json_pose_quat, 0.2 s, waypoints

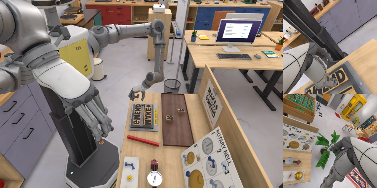R 597 -314 1484, 0 0 -100, 100 0 0, 104, tips 9 -10 133, 25 112 135, 7 113 135, -11 113 131. L 311 320 963, 0 0 -100, 87 48 0, 53, tips 13 -16 134, 26 -85 135, 7 -86 135, -11 -44 71. Base. Camera 852 -476 1776, -42 66 -62, 84 54 0
{"right": {"position": [0.597, -0.314, 1.484], "rotation": [0.001, -0.707, -0.707, 0.001], "gripper": 0.104, "thumb": [0.009, -0.010, 0.133], "index": [0.025, 0.112, 0.135], "middle": [0.007, 0.113, 0.135], "ring": [-0.011, 0.113, 0.131]}, "left": {"position": [0.311, 0.320, 0.963], "rotation": [0.000, -0.508, -0.862, -0.001], "gripper": 0.053, "thumb": [0.013, -0.016, 0.134], "index": [0.026, -0.085, 0.135], "middle": [0.007, -0.086, 0.135], "ring": [-0.011, -0.044, 0.071]}, "base": [0.000, 0.000, 0.000]}

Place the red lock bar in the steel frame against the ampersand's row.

{"right": {"rotation": [0.001, -0.707, -0.707, 0.000]}, "left": {"position": [0.313, 0.322, 0.976], "gripper": 0.054, "middle": [0.007, -0.085, 0.135]}}
